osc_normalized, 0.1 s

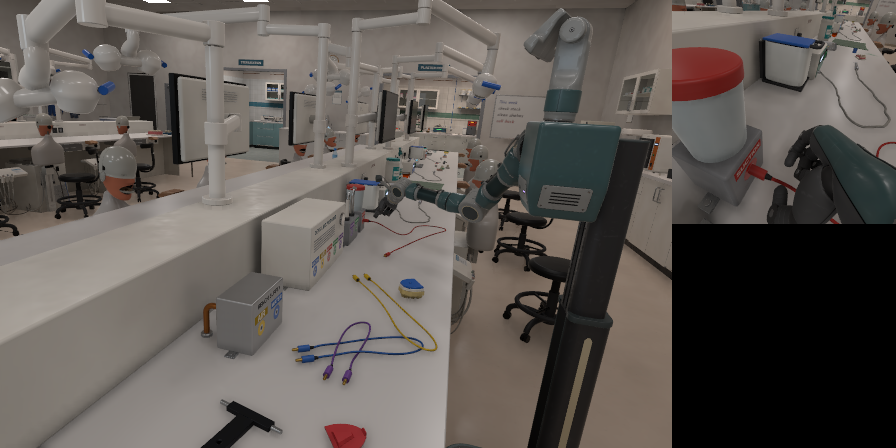R 594 -626 933, 51 4 -86, 8 -100 0, 14, tips 17 27 107, 17 67 108, 6 43 74, -10 41 64, -22 40 58. Base. Camera 285 1121 1385, 26 -93 -27, -96 -28 6

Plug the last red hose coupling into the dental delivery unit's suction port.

[-0.074, 0.046, 0.032, 0.007, 0.021, 0.152, 0.72, 0.000, 0.000, 0.000, 0.000, 0.000, 0.000, 0.000, 0.000, 0.000, 0.000, 0.000, 0.000, 0.000, 0.000, 0.000, 0.000, 0.000, 0.000]
